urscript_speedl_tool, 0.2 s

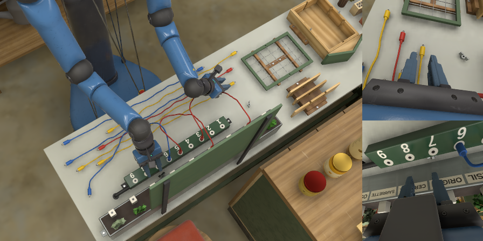R -19 1528 411, 21 90 -38, 87 1 50, 38. L 269 1563 796, 64 64 42, 55 0 -83, 26. Base. Camera 1620, 5 93 37, 100 -6 0

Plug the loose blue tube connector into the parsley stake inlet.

speedl(in_tool([0.003, 0.098, 0.119, -0.10, 0.12, -0.11]), a=5) # right
rq_move(153) # right
speedl(in_tool([0.000, 0.000, 0.000, 0.00, 0.00, 0.00]), a=5) # left
rq_move(186) # left
set_base([0.000, 0.000, 0.00])
